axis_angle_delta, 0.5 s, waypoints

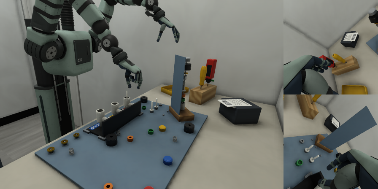R 474 -157 136, 2 0 -100, 100 0 2, 14, tips 13 21 105, 13 59 106, 5 37 59, -8 34 53. L 569 114 320, 0 0 -100, -100 0 0, 81, tips 13 10 103, 18 -89 104, 3 -89 105, -11 -90 102. Base. Camera 691 -817 352, -25 91 -34, 96 27 2

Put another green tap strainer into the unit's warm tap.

right position: 3.5 4.8 -8.3; rotation: -0.03 0.26 0.96 3.5; gripper: 2.2; thumb: 0.0 -0.6 0.0; index: 0.0 0.4 0.0; middle: 0.0 0.0 0.3; ring: 0.0 0.0 0.1
left position: 0.2 0.1 -0.1; rotation: -0.66 0.75 0.03 0.1
base: 0.0 0.0 0.0
